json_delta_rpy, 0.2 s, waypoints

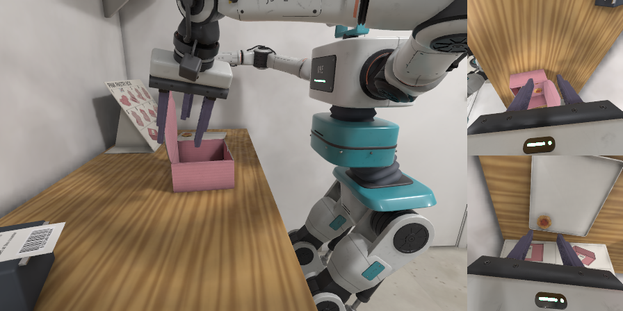R 624 -415 101, 23 -1 -97, 8 100 1, 63. L 522 293 166, 27 -43 -86, 95 23 18, 62. Base. Camera 422 812 290, -2 -95 -30, -100 2 -1

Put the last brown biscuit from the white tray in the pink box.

{"right": {"position": {"x": 1.9, "y": -6.0, "z": -34.0}, "rotation": {"roll": -0.4, "pitch": -0.3, "yaw": -0.5}}, "left": {"position": {"x": 0.1, "y": 0.1, "z": -0.7}, "rotation": {"roll": -0.4, "pitch": -0.1, "yaw": 0.0}}}
